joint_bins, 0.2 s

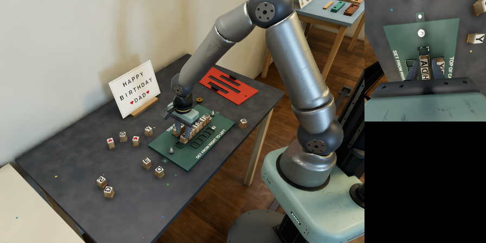R joints 50 28 2 120 -3 32 -75, 329 -323 52, -1 0 -100, 50 -87 0, 34. Torso joints 486. Base. Camera 594 367 786, -26 -69 -68, -93 36 0

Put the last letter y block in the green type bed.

127 134 128 108 128 142 129 79 128 128 128 128
